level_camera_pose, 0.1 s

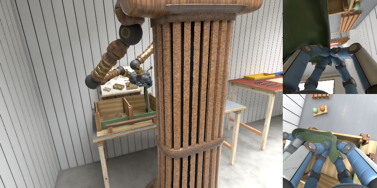R 44 358 1423, 37 76 54, -22 64 -74, 1, tips 0 -10 180, 12 3 181, 1 10 183, -11 -4 181. L 16 359 1530, 81 53 25, -53 49 70, 5, tips 0 13 174, 13 0 173, 0 -11 172, -10 5 172. Base. Camera 683, -2 30 96, 100 7 0
R511589606537576554478564426001t500500500i500500500m500500500r500500500 L504590633581553525447549570005t500500500i500500500m500500500r500500500 B500500500

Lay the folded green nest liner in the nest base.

R508591605537576553477563426000t500533475i451497458m499448456r548504458 L501591632580554525446548570000t500480486i469499477m500529477r528495478
